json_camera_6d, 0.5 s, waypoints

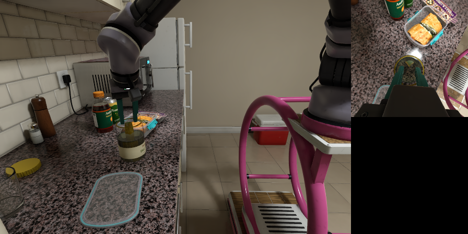R -145 6 579, -12 72 68, 93 -16 33, 28. Camera 1254, -3 -93 -36
{"arm": {"position": [-0.145, 0.006, 0.579], "rotation": [-0.352, -0.674, 0.650, 0.928, -0.163, 0.334], "gripper": 0.028}}

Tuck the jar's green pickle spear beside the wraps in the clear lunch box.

{"arm": {"position": [-0.149, 0.035, 0.605], "rotation": [-0.353, -0.674, 0.649, 0.928, -0.163, 0.335], "gripper": 0.028}}
